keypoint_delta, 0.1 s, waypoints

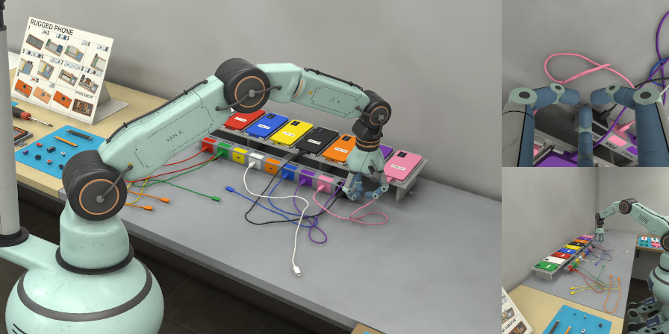R 283 956 1401, -1 100 0, -92 -1 39, 16, tips 0 -16 132, 13 8 132, -14 8 132. Base. Camera 1019, 0 53 85, 100 0 0

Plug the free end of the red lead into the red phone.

R498483498504499498496499502t500500500i500500500m500500500 B500500500
